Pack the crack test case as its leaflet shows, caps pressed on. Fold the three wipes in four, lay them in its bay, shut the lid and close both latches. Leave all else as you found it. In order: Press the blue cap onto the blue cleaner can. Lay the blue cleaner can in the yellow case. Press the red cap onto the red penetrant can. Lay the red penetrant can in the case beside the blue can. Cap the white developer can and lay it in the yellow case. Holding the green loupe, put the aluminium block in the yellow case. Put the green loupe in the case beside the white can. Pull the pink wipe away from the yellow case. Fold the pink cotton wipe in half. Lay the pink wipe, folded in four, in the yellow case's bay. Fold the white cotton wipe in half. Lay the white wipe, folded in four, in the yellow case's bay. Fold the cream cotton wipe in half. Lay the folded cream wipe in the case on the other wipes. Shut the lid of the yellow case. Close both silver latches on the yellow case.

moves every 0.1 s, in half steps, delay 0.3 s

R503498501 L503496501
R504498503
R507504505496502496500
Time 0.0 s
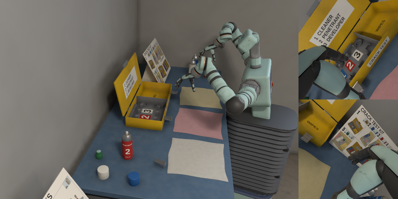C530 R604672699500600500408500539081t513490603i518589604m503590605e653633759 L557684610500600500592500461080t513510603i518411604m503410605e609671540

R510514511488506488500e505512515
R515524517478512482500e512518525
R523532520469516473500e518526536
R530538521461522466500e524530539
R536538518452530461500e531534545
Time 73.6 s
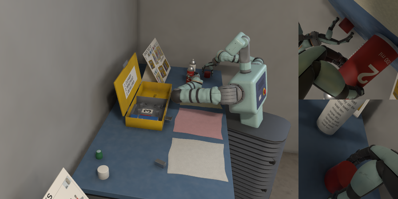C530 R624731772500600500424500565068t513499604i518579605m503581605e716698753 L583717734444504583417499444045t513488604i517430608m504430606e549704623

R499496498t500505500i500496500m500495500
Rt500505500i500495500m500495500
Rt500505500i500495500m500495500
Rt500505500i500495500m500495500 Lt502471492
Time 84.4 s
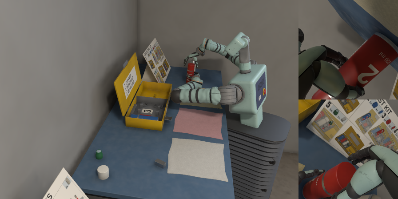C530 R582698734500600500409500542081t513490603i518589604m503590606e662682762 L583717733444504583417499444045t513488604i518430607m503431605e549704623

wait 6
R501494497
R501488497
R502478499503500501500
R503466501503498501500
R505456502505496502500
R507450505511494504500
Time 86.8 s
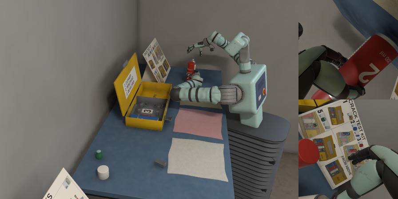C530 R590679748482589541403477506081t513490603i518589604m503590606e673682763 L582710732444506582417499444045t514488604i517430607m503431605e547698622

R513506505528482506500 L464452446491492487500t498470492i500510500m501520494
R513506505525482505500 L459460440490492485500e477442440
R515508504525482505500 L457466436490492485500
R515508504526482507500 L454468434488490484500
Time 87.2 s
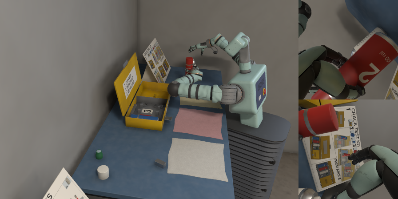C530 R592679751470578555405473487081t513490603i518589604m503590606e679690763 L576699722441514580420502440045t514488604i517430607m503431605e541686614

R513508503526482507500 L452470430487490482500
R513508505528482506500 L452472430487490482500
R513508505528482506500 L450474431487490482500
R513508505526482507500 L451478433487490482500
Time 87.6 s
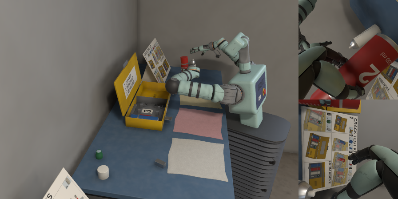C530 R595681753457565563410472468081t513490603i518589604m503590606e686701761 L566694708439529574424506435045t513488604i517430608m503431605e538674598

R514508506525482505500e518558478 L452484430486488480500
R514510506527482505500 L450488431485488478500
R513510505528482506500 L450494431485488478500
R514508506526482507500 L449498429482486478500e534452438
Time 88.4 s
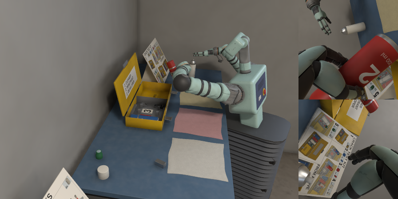C530 R600685756433532567426484434081t513490603i518589604m503590606e697723751 L544691678442561553439510421045t513488604i517430608m503431605e548653565

R512508507526482507500 L449504429484488477500
R512506505521486505500 L450504431482488478500
R510502506515490504500 L448504432481486476500
R506500504511494504500 L448504432481486476500
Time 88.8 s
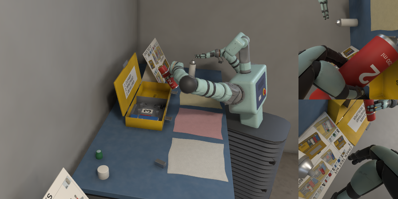C530 R602687758423516561437494422081t513490603i518589604m503590606e702729746 L533693662450577539449510415045t513488604i517430608m503431605e553653554

R503500501505496502500 L449506429482486478500
L449506429482486478500
L450510431481486476500
L451514433481486476500e497500504
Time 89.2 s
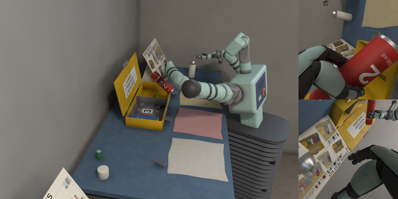C530 R603688759419509558442499419081t513490603i518589604m503590606e703731744 L522695647461589524459506409045t513488604i517430608m503431605e556655549

L455522435482486478500e495500507
L459528435482486478500e492500511
L462534436480486477500
L463540438480486477500
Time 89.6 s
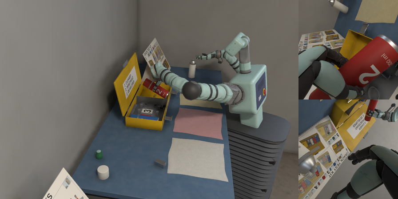C530 R603688759419509558442500418081t513490603i518589604m503590606e703731744 L512699632477597509469501405045t512488604i517430608m503431605e556656548

L467542443482488478500
L474536453485490483500
L482526464489492487500
L490514476492494493500
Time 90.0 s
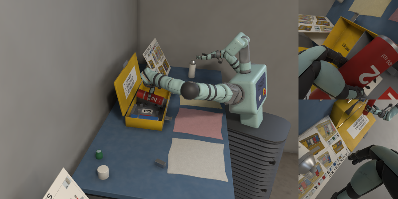C530 R603688759419509558442500418081t513490603i518589604m503590606e703731744 L504708618495600494477493403045t512488604i517430608m503431605e553657551

L496506487496496496500
hold
hold
L503496501498500501500
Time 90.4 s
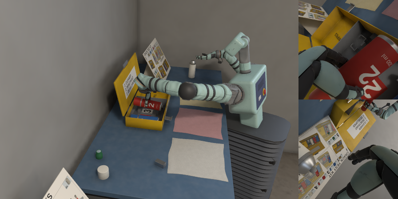C530 R603688759419509558442500418081t513490603i518589604m503590606e703731744 L501713613502599488481489403045t512488604i517430608m503431605e552659553

hold
hold
hold
hold
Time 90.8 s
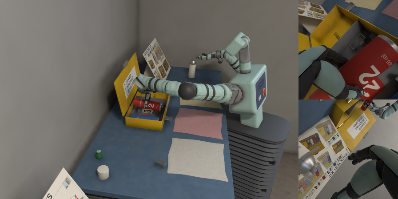C530 R603688759419509558442500418081t513490603i518589604m503590606e703731744 L501714613502599487481488403045t512488604i517430608m503431605e551659553

R504498500
L503494501
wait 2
L504500498501500497500
L503506496500498496500
L500516496499496494500
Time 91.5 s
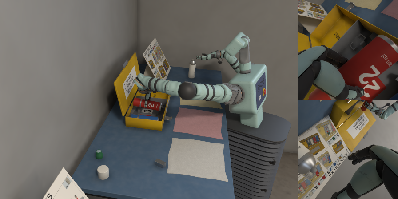C530 R603688759419509558442500418081t513490603i518589604m503590606e704731743 L501713613502599487481488403045t512488604i517430608m503431605e551659553

L499522494498496492500e487522509
L501524493498496492500e489524505
L501526493e493518504
L500526496499498498500
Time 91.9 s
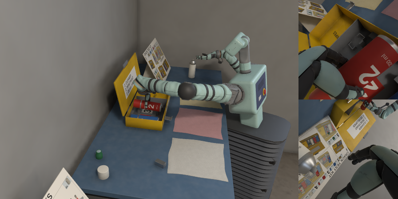C530 R603688759419509558442500418081t513490603i518589604m503590606e704731743 L501717612506599487482488402045t512488604i517430608m503431605e550661554

L501522497t501470492
L502510499
L504500500
L504496500
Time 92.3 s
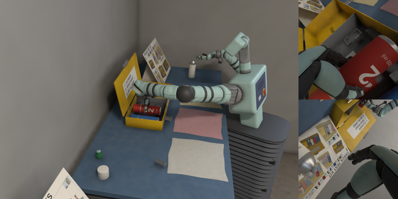C530 R603688759419509558442500418081t513490603i518589604m503590606e704731744 L501723611510598486484488402045t512488604i517430608m503431605e549664554

hold
L502496499
L502498499
L502502499
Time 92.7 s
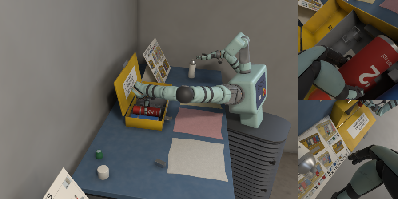C530 R603688759419509558442500418081t513490603i518589604m503590606e704731744 L501725611510599486484488402045t512488604i517430608m503431605e549664554

L502504499
L502502499
L502502499
L502504499
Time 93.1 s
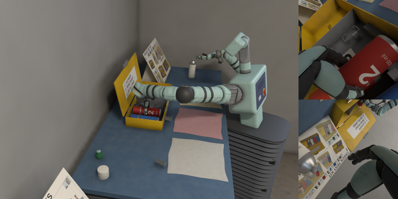C530 R603688759419509558442500418081t513490603i518589604m503590606e704731744 L501726611510598486484488402045t512488604i517430608m503431605e549665554

L502504499
L502502499
L503502501t502470492
L503504501
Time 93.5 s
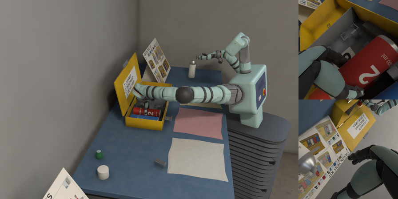C530 R603688759419509558442500418081t513490603i518589604m503590606e704731744 L501728611510599486484488402045t512488604i517430608m503431605e548665554

L504502498
L502500499e494514501
Le495514503
L504498498
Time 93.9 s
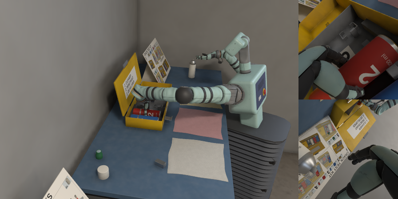C530 R603688759419509558442500418081t513490603i518589604m503590606e704731744 L501729611510598486484488402045t512488604i517430608m503431605e548666554

hold
L502498499
hold
hold
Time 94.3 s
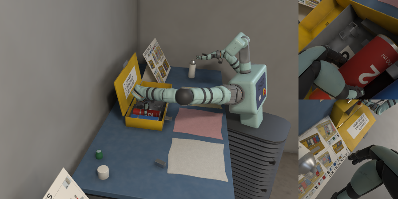C530 R603688759419509558442500418081t513490603i518589604m503590606e704731744 L501729611510599486484488402045t513488604i517430608m503431605e548667554

L502500499t501484498i500505500m500510498
Lt501500500i500501500m500501500
Lt500501500i500499500m500499500
Lt500501500i500498501m500498500
Lt500501500i500498501m500498500
Lt500502500i500498500m500498500
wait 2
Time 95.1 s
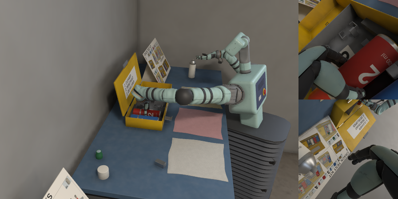C530 R603688759419509558442500418081t513490603i518589604m503590606e704731744 L501730611510598486484488402050t513491604i517427608m503429605e548668554

Lt500498500i501486497m500501500
Lt500491500i500490498m500503500
Lt501487499i500496499
Lt501482498i500505501m500506500
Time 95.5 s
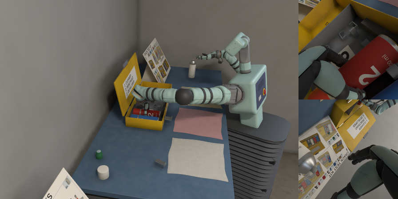C530 R603688759419509558442500418081t513490603i518589604m503590606e704731744 L501730611510598486484488402053t513493604i517427608m503428605e548668554

Lt500491499i500499500m500504500
Re533464513 Lt500494499
Re567422523 Lt500497500i500495499
Re571400523 Lt500499500i500496499m500503500
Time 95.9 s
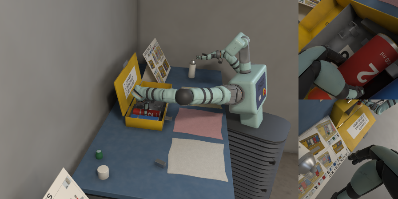C530 R603688759419509558442500418081t513490603i518589604m503590606e704731744 L501730611510598486484488402048t513487604i517424608m503428605e548668554

Re565390519 Lt500499500i500496499
Re552384514 Lt500499500
Re536382509 Lt501500500i500496499
R502496499e524384504 Lm500502499
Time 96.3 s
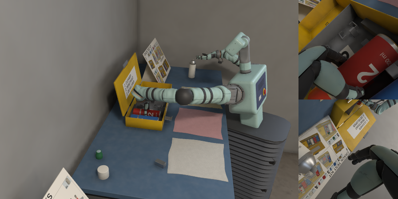C530 R603688759419509558442500419081t513490603i518589604m503590606e719711748 L501730611510599486484488402052t512489605i517419607m503428606e548667554

Re513392498 Le497504504
Lt500499500
Lt500497500i500501500
Lt500495499i500502500m500502500
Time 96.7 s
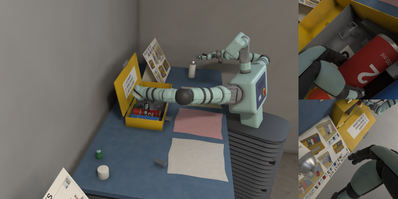C530 R603688759419509558442500418081t513490603i518589604m503590606e725686749 L501730611510598486484488402055t513490605i517416606m503429605e548668554

hold
Lt500496500
Lt500498500i500499500
Lt500499500i500498500
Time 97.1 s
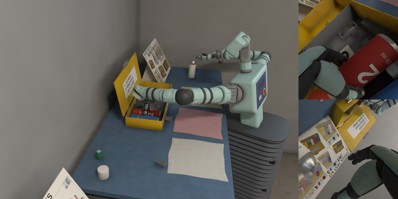C530 R603688759419509558442500418081t513490603i518589604m503590606e725684748 L501730611510598486484488402053t513489604i517418606m503429605e548668554

Lm500502500
Lt500499500i500501500m500501500
Lt500499500m500499500
Lt500501500i500500499
Lt500502500i500498500m500498500
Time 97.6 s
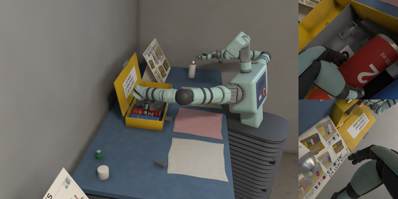C530 R603688759419509558442500418081t513490603i518589604m503590606e725684748 L501730611510598486484488402054t513490604i517416606m503429605e548668554

Lt500503500i500497499m500497500
Lt500502500i500499500
Lt500504500i500501500m500497500
Lt500506500i500502500
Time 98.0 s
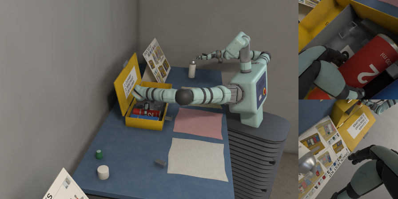C530 R603688759419509558442500419081t513490603i518589604m503590606e725684748 L501730611510598486484488402057t513491604i517415605m503427605e548668554

Li500503500m500498500
Li500503500
Li500503500
Li500504500
Li500504500
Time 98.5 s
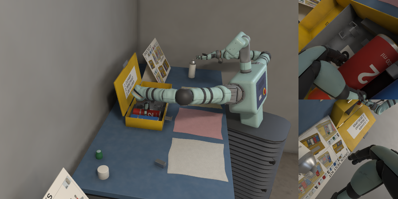C530 R603688759419509558442500419081t513490603i518589604m503590606e725684748 L501730611510598486484488402063t512497604i517419605m503423605e548668554

R502500499 L502494499
R502504499e496506502 L502492499
R502510499e496522502 L503486501e497502504
R502520499e497536499 L503480501e497494504
R502530499e493544499 L504470503
R502538499e496552497 L505462502500498500500
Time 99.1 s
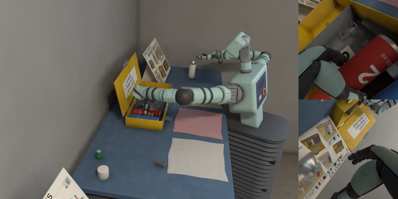C530 R603689759419509558442500418081t513490603i518589604m503590606e725687749 L501729611510598486484488402062t512498604i517423605m503423605e548668554

R502546499e491556495 L507458501500496500500
R501546497502500499500e495550494 L509458500500494500500
R500544500e494546492 L512456501501490502500
R500544500e492552488 L515452499501484502500
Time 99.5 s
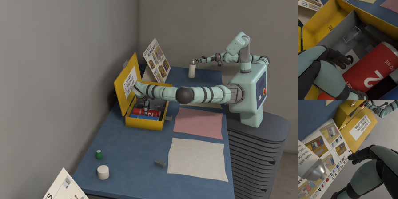C530 R603697759419509558442500419081t513490603i518589604m503590606e724699748 L501723612510598486485488402062t512498604i517423605m503423605e549664553

R500540500e492550488 L520450499503480501500
R498536501 L521450498504476503500
R496528504 L521450498502472504500
R492520506 L520452499502470504500t500501500
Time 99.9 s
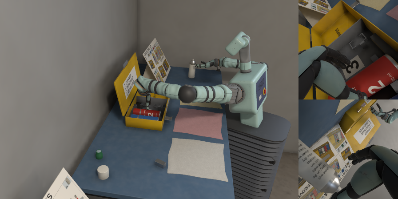C530 R602708759419508558442500419081t513490603i518589604m503590606e723710745 L504713612510599487495488401062t512498604i517423605m503423605e553661549

R491514509 L518458500502470504500t500507500i500494500m500494500
R489508510 L517462503502470504500t500512499i500490499m500489500
R487504509 L516466505502470504500t500511499i500490499m500488500
R487502509 L514470506502470504500i500493499
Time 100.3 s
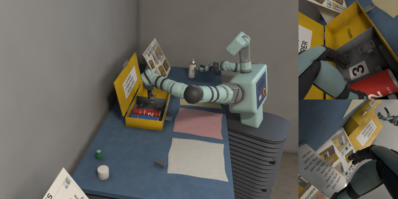C530 R601714761419508558442500419081t513490603i518589604m503590606e721714744 L508703612510599491516490402062t512498604i517423605m503423605e559658542

R487502511 L512474507503470505500
R487500511 L511476508503470505500
R487500509 L511476508502470504500
R487500511 L511476508502470504500
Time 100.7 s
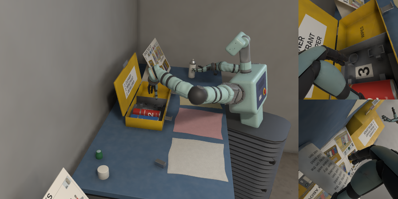C530 R597716763419508558442500419081t513490603i518589604m503590606e717716746 L511696613508600495539492408080t512510603i517411604m503411605e563658538

R487498511 L509476509503470505500
R490500507 L510476511503470505500
R495498503 L511478508500468504500
R497498504 L511478508500468504500
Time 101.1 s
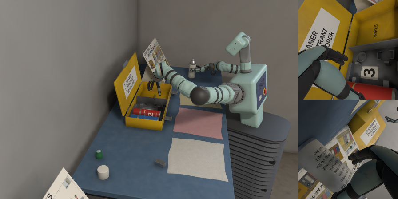C530 R594716766419509558442500419081t513490603i518589604m503590606e714718747 L513692616505600498560495420080t512510603i517411604m503410605e565657537

L511478508502474504500
L510482506502478504500
L506488504501484502500
L505492502501490502500
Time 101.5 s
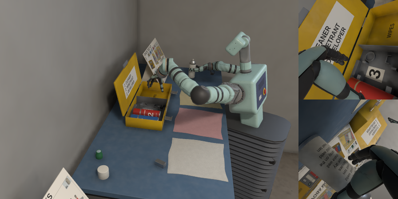C530 R592717767419509558442501419081t513490603i518589604m503590606e712718747 L515687618502600499577498436080t512510603i517411604m503410605e564656538

L503494501
hold
hold
Rt500503501m500499500
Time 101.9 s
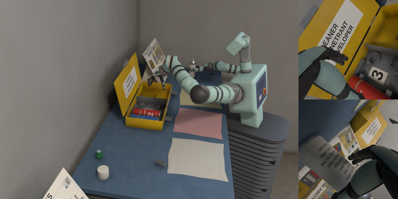C530 R592717767419509558442501419081t513490603i518589604m503590606e712718747 L516685619501600500584500445080t512510603i517411604m503410605e564656538

Rt500509501i499495501m500495500
hold
Ri500495501m500496500
Rt500504500i500495500m500496500
Rt500505500i500495500m500496500
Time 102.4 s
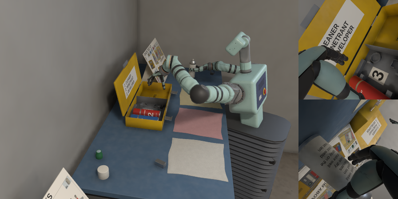C530 R592717767419509558442501419076t513497605i518585605m503586606e712718747 L515685619501600500583500445080t512510603i517411604m503410605e564656538

Rt500505500i500496500m500496500
Rt500505500i500496500m500496500
Rt500505500i500495500m500496500
Rt500505500m500495500
Rt500505500i500496500m500495500
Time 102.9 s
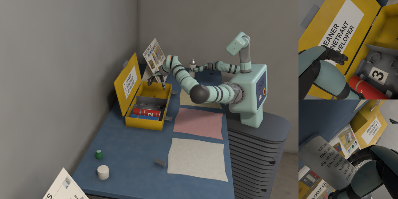C530 R592717767419509558442501419065t513503604i518579605m503581605e712718747 L515685619501600500583500445080t512510603i517411604m503410605e564656538

Rt500504500i500495500m500495500
Rt500504500m500495500
Rt500504500i500495500m500495500
Rt500504500i500501500m500495500
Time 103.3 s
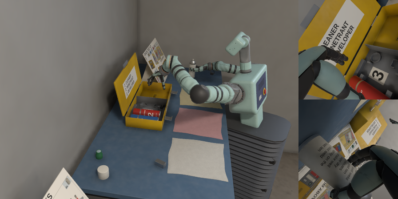C530 R592717767419509558442501419054t513508605i518574605m503576605e712718747 L515685619501600500583500445080t512510603i517411604m503410605e564656538

Rt500499500i500501500m500495500
Rt500507500i500495500m500498500
Rt501520497i500486499m500494499
Rt502532492i500479497m500491498
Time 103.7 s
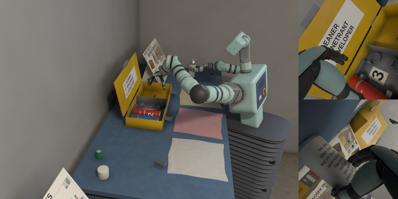C530 R592717767419509558442501419050t513509605i518572605m503571606e712718747 L515685619501600500583500445080t512510603i517411604m503410605e564656538

Rt502533490i499479496m500489497
Rt503533490i499477496m500487497
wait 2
R501494497
R501488497
R501480497
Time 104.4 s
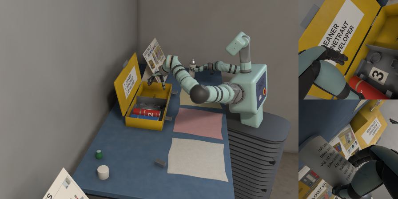C530 R592717767419509558442501419045t513512605i517570605m503571605e712718747 L515685619501600500583500445080t512510603i517411604m503410605e564656538

R501466497
R500450496
R496440491e495448522
R492436488e493452521
